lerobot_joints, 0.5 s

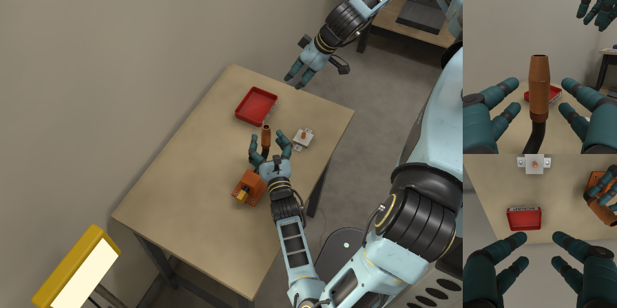R joints 94 61 -96 133 -113 73 166, 442 -157 1062, 41 11 -91, -3 99 10, 30, tips 19 -23 131, 19 23 131, -19 23 131, -19 -23 131. L joints 10 39 -57 102 -140 -16 -100, 450 0 950, 64 -77 0, -77 -64 0, 51, tips 19 34 131, 19 -34 131, -19 -34 131, -19 34 131. Torso joints 787. Base. Camera 162 584 1904, 31 -44 -84, -86 -50 -6
{"right_j1.pos": 93.6, "right_j2.pos": 60.6, "right_j3.pos": -96.5, "right_j4.pos": 132.9, "right_j5.pos": -113.1, "right_j6.pos": 73.4, "right_j7.pos": 165.7, "right_grip.pos": 27, "right_thumb_x.pos": 18.6, "right_thumb_y.pos": -23.3, "right_thumb_z.pos": 131.2, "right_index_x.pos": 18.6, "right_index_y.pos": 23.2, "right_index_z.pos": 131.4, "right_middle_x.pos": -18.6, "right_middle_y.pos": 23.2, "right_middle_z.pos": 131.4, "right_ring_x.pos": -18.6, "right_ring_y.pos": -23.0, "right_ring_z.pos": 131.4, "left_j1.pos": 9.7, "left_j2.pos": 39.1, "left_j3.pos": -57.3, "left_j4.pos": 102.2, "left_j5.pos": -139.9, "left_j6.pos": -15.6, "left_j7.pos": -100.2, "left_grip.pos": 46, "left_thumb_x.pos": 18.6, "left_thumb_y.pos": 34.0, "left_thumb_z.pos": 130.9, "left_index_x.pos": 18.6, "left_index_y.pos": -33.6, "left_index_z.pos": 131.1, "left_middle_x.pos": -18.6, "left_middle_y.pos": -33.6, "left_middle_z.pos": 131.1, "left_ring_x.pos": -18.6, "left_ring_y.pos": 33.6, "left_ring_z.pos": 131.1, "t1.pos": 786.6, "forward.pos": 0.0, "left.pos": 0.0, "turn_left.pos": 0.0}

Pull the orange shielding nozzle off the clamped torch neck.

{"right_j1.pos": 93.6, "right_j2.pos": 60.1, "right_j3.pos": -96.6, "right_j4.pos": 133.4, "right_j5.pos": -113.5, "right_j6.pos": 74.5, "right_j7.pos": 166.3, "right_grip.pos": 27, "right_thumb_x.pos": 18.6, "right_thumb_y.pos": -22.7, "right_thumb_z.pos": 131.3, "right_index_x.pos": 18.6, "right_index_y.pos": 23.2, "right_index_z.pos": 131.4, "right_middle_x.pos": -18.6, "right_middle_y.pos": 23.2, "right_middle_z.pos": 131.4, "right_ring_x.pos": -18.6, "right_ring_y.pos": -23.1, "right_ring_z.pos": 131.4, "left_j1.pos": 9.6, "left_j2.pos": 38.9, "left_j3.pos": -57.0, "left_j4.pos": 102.4, "left_j5.pos": -139.8, "left_j6.pos": -14.8, "left_j7.pos": -100.3, "left_grip.pos": 46, "left_thumb_x.pos": 18.6, "left_thumb_y.pos": 33.7, "left_thumb_z.pos": 131.0, "left_index_x.pos": 18.6, "left_index_y.pos": -33.9, "left_index_z.pos": 131.2, "left_middle_x.pos": -18.6, "left_middle_y.pos": -33.9, "left_middle_z.pos": 131.2, "left_ring_x.pos": -18.6, "left_ring_y.pos": 33.9, "left_ring_z.pos": 131.2, "t1.pos": 787.2, "forward.pos": -0.1, "left.pos": -0.1, "turn_left.pos": 0.0}
